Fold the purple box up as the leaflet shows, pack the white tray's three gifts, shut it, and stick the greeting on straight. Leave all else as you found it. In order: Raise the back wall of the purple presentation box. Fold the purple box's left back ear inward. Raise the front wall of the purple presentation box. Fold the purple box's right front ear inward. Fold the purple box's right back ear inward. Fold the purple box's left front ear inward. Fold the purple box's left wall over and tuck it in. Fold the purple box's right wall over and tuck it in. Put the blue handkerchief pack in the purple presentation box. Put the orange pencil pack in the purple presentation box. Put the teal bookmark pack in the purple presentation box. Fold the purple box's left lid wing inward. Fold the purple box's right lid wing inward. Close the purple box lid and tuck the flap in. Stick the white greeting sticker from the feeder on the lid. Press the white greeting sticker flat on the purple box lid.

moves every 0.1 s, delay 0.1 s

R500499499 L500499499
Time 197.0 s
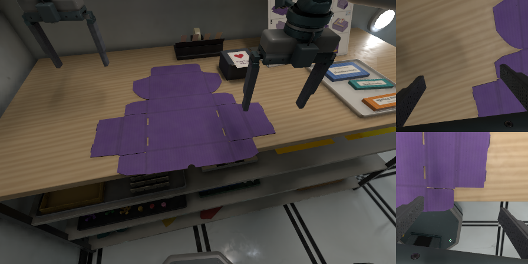C549 R548580339500600500600500506128e629524316 L415576383500600500600500506128e374520310

B499496501
B495485502
B490470504
B486456506
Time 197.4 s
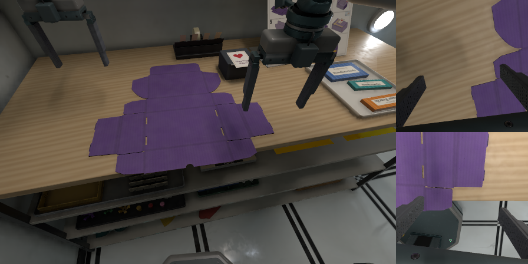C549 R548580339501600499600499506128e629524315 L416577383501600499600499506128e374520310

B484447508
B482444508
B483446508
B485452507
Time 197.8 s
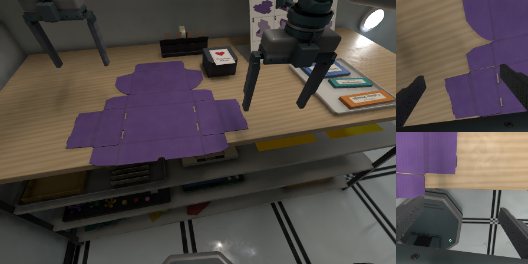C549 R548580339500600500600500506128e626524316 L415575383500600500600500506128e371520311

B488462506
B492476503
hold
hold
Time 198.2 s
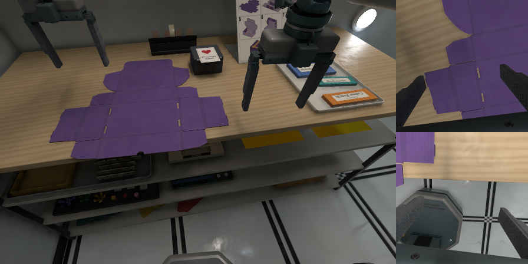C549 R547580339500600500600500506128e627524316 L415575384499600500600501506128e372520310

hold
hold
hold
hold
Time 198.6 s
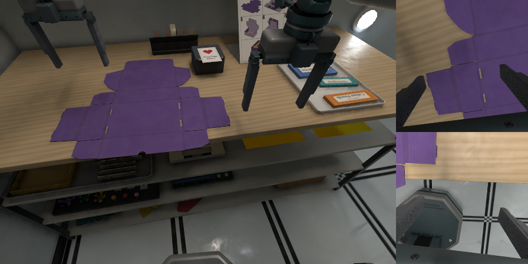C549 R548580339500600499600500506128e629524316 L415576383500600500600500506128e374520310

hold
hold
hold
R500498499 L500498499
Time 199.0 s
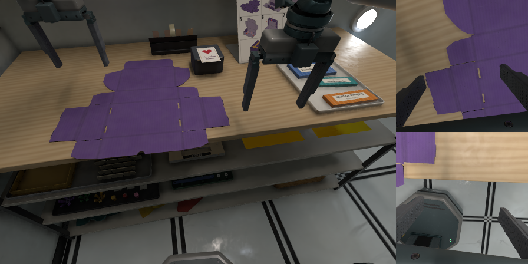C549 R548580339500600500600500506128e629524316 L415576383500600500600500506128e374520310

R500495499e499497501 L501494499e502497502
R500490499e499492501 L500490499e502492502
R500485499e499487501 L500484499e502486502
R500480499e499482501 L500480498e502481502
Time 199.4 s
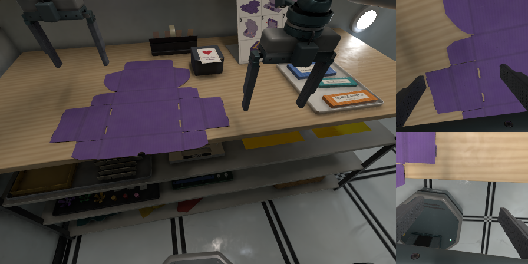C549 R548579339500600500600500506128e629524316 L415575383500600500600500506128e374520310

R500475499e499478501 L500475498e502478502
R500470499e499474501 L500470499e503475502
R500468499e499473501 L500468499e503473503
R500467499e499471501 L500466499e503472503
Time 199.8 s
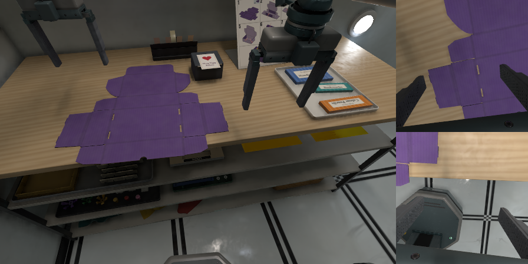C549 R548579339500600500600500506128e629525316 L415575383500600500600500506128e374521310

R500469499e499471501 L501468499e502472503
R500468499e499470501 L501469499e502471502
R500469499e499471501 L500470499e502471502
R500469498e499472501 L500470499e502471502
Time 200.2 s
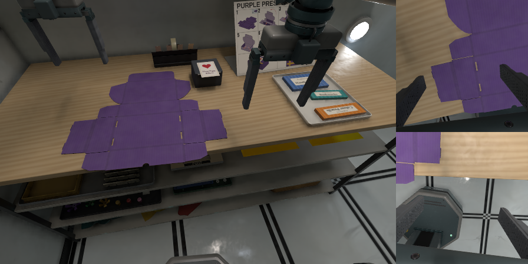C549 R548578339500600500600500506128e629524316 L415574383500600500600500506128e374521310

R500469498e499472501 L500469499e502471502
R500470498e499472501 L500470498e502472502
R500471499e499473501 L500471498e502473502
R500472499e499474501 L500472498e502474502
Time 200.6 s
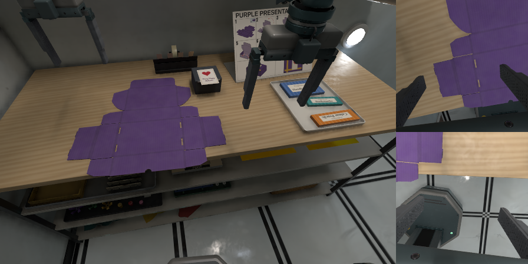C549 R548578339500600500600500506128e629524315 L415574383500600500600500506128e374520310

R500472499e499475501 L500472499e502474503
R500472499e499474501 L500471499e502474503
R500472499e499474501 L500471499e502474503
R501472499e499474501 L500471499e502474503
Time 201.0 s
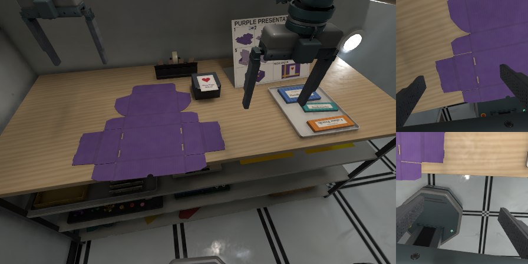C549 R548578339500600500600500506128e629523315 L415574383500600500600500506128e374519309

R501472499e499473501 L500472499e502473503
R500470499e499472501 L500470499e502472503
R500470499e499472501 L500470499e502471502
R500471499e499472501 L501471498e502472502
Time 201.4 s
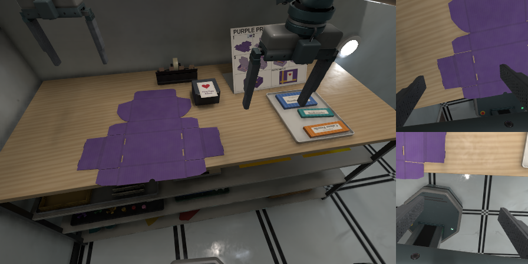C549 R548578339500600500600500506128e629523315 L415574383500600500600500506128e374519309

R500470499e499472501 L501470498e502472502
R500471499e499472501 L501471498e502473503
R500470498e499472501 L500469499e502472503
R500470498e499472501 L500470499e502472503
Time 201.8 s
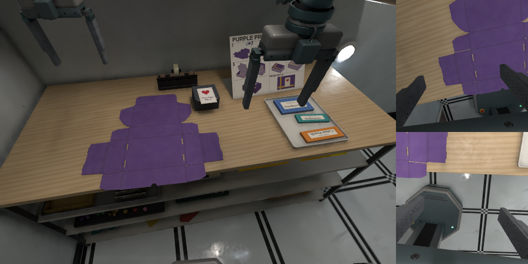C549 R548578339500600500600500506128e629524315 L415574383500600500600500506128e374520309

R500470498e499472501 L500469499e503471503
R500470499e499473501 L500470499e503472503
R500471499e499473501 L500471499e503473503
R500471499e499473501 L500471499e502473503
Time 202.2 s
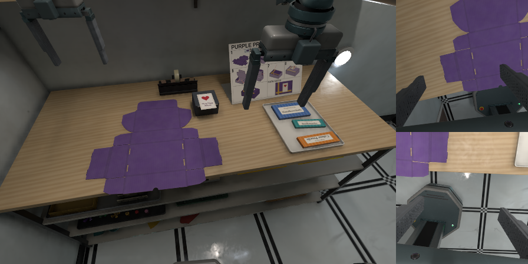C549 R548578339500600500600500506128e629524315 L415574383500600500600500506128e374520309

R500470499e499472501 L500470498e502472503
R500470499e499472502 L500470498e502472502
R500470499e499472501 L500470498e502472502
R500471498e499473501 L500471499e503473503
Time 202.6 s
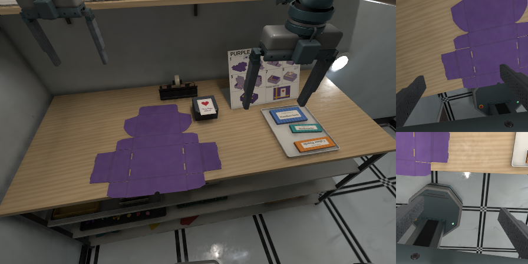C549 R548578339500600500600500506128e629523315 L415574383500600500600500506128e374519309

R500473498e499474501 L500473499e503474503
R500476498e499477502 L501476499e502476503
R500481499e500480502 L501481498e501479503
R501486499e500486502 L500486498e501485503
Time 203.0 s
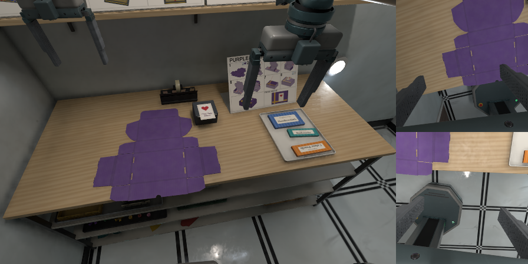C549 R548578338500600500600500506128e629524315 L415575383500600500600500506128e374520309

hold
L500495499
hold
R500498499
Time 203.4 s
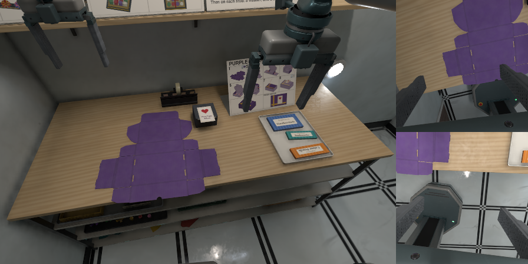C549 R548580339500600500600500506128e629524315 L415576383500600500600500506128e374520309

hold
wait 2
L496523498500500500460
L492548499500499500460
L488571499500499500460e488535501
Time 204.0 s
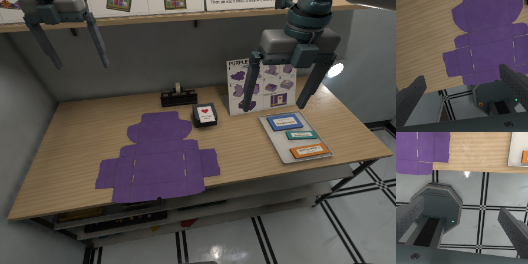C549 R548580339500600500600500506128e629524316 L414581383500600500600500506096e372523309

L487579499500499500460e488537500
L487581498500499500460
L488581498501499500460
L488581498501499500460
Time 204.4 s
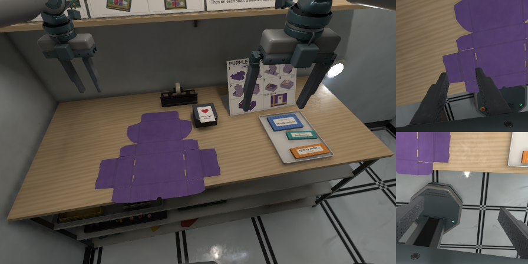C549 R548580339500600500600500506128e629524315 L411606383500600499600500507018e369534309

L487582498501499500482e496542503
L487582498500499500500e499539503
L487582498500498500500e501540504
L487582499e505541506
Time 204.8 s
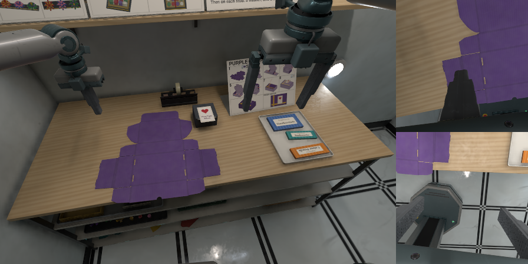C549 R548580339500600500600500506128e629524315 L407628383500600499600500508000e367544309

L488582499e507543506
L488582499501499500500e509544506
L487582498e510545505
L487581498e512546504
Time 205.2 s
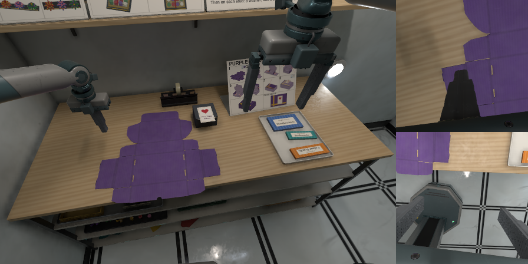C549 R548580339500600500600500506128e629524315 L403657383500600499600500510000e369560311

L488577498501499500500e515545505
L491557498
hold
hold
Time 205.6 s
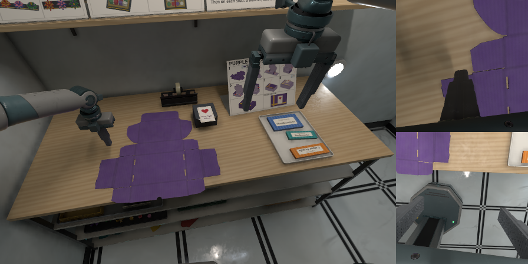C549 R548580339500600500600500506128e629524315 L400677383500600499599500511000e373571312

hold
hold
hold
hold
hold
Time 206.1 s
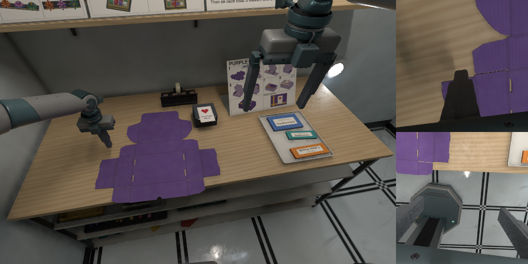C549 R548580339500600500600500506128e629524315 L399678383500600500599500511000e373571312

hold
L501498498
hold
hold
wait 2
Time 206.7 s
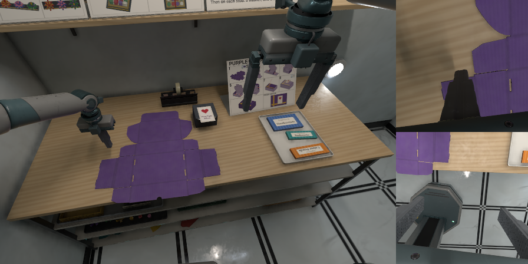C549 R548580339500600500600500506128e629524315 L400678383500600500599500511000e372571312

hold
R499500498
R497501497499501501500
R494502496498501503500
R491503495497502504500
R487504493496503505500
R484504491495504506500
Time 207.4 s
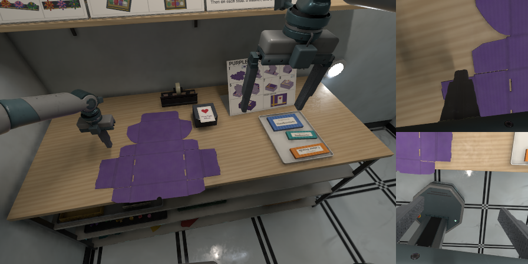C549 R546581338497600498600503505128e629525316 L399678383500600500599500511000e372571312

R481505490494505508500e498514506
R478506488493505509500e498518507
R475506487491506510500e498521508
R472506485490507511500e496523509
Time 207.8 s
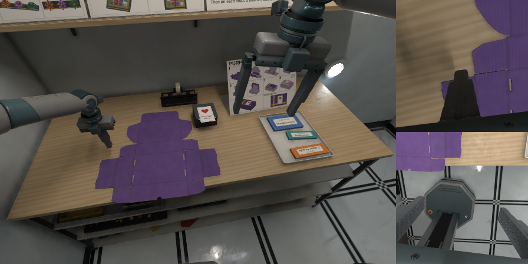C549 R540582335489599492599511499128e628530318 L400678383500600500599500511000e372571312

R469505484488508512500
R467504483486510513500
R465502482485511514500e496528508
R463499481483512515500e496532508
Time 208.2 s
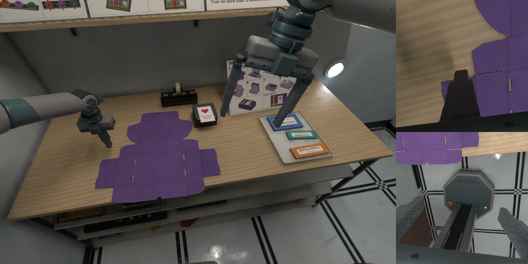C549 R532584331478596482597521490128e627534319 L400678383500600500599500511000e372571312

R461497481482512515500e496534508
R460494481480513516500e495534507
R460491482478515516500e497537505 L501499499
R460488483475516516500e497539504
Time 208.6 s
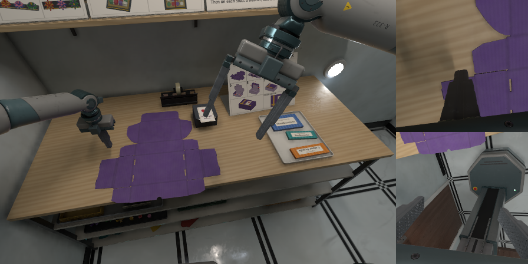C549 R520584326460587470591532473128e626543322 L399678383500600500599500511000e372571312

R460484485473517516500e496541503
R461480487471517516500e495544502
R462476491469518516500e496545500
R465474495467518516500e495549498
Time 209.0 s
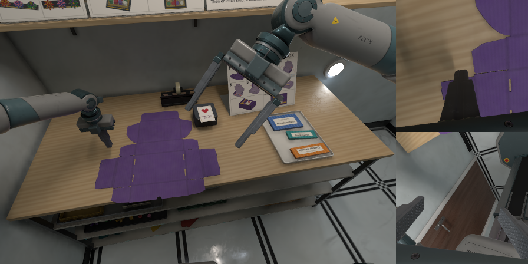C549 R506579321438565456576535446128e625558323 L400678383500600500599500511000e373571312

R467471501465519516500e495550496
R471468506463519516500e496551493
R475467512460519515500e497552490
R480466520458519515500e496553488
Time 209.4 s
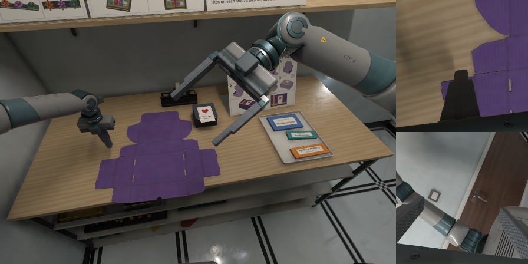C549 R497571321422540451560524424128e624569322 L400678383500600500599500511000e373571312

R486467527456519515500e496553485
R492470535454518515500e496554482
R498473542452518515500e496554479
R505478550451517515500e496555475
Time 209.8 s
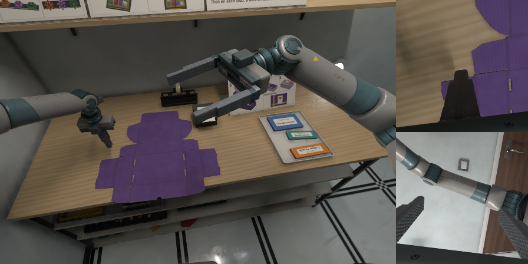C549 R492561329409506458542494409128e623584318 L400678383500600500599500511000e372571312

R512485557449517515500e496554472
R519493563448516516500e496553469
R526502567447516517500e496552466
R533512570447515517500e496551463
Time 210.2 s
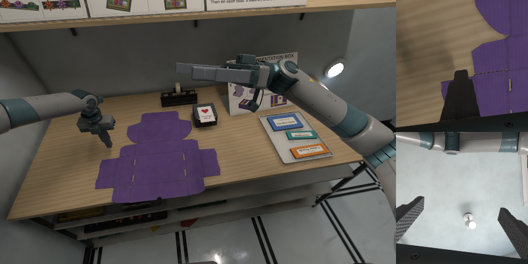C549 R494556345405474481530452417128e623600310 L400678383500600500599500511000e372571312

R540523572446514518500e496549460
R547535572445514519500e495547458
R552547572444514521500e495546455
R556561571442513523500e492545453
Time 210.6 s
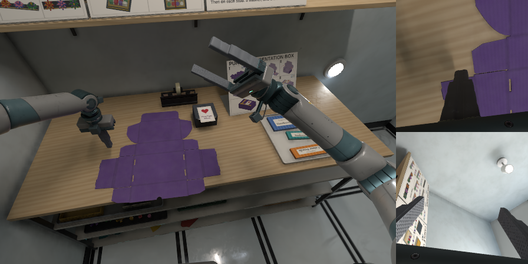C549 R505561367412456515532419451128e622614298 L400678383500600500599500511000e372571312

R558578569437513526500e488545452
R556601567430512531500
R547622559424511537500
R532639547421510541500
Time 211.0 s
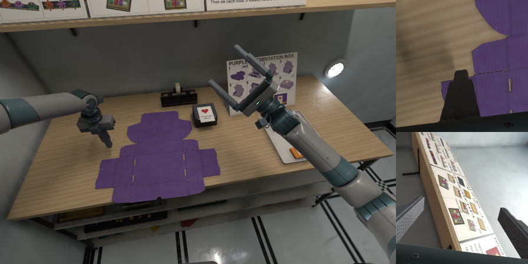C549 R522582389428458555551414502128e620627284 L400678383500600500599500511000e372571312

R512647531421509542500
R492647515424509540500
R475639502429508536500
R463628493434507531500
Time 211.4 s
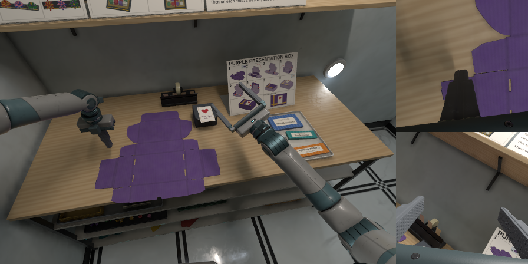C549 R530625402447491584582468548128e609641272 L400678383500600500599500511000e372571312

R457613489440506525500
R456597489446505519500
R458581491452504512500
R462566496457503506500
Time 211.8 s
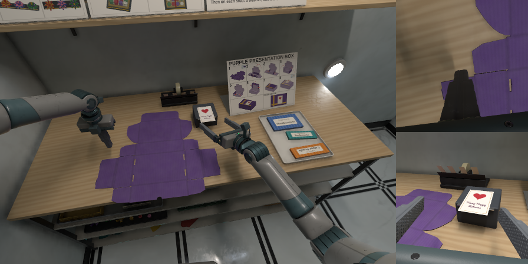C549 R518662401450531581586527543128e592648271 L400678383500600500599500511000e373571312

R468552500462503501500e455493541
R474539504466502497500e456488546
R479529506469501494500e458483549
R484519506472500492500e461478551
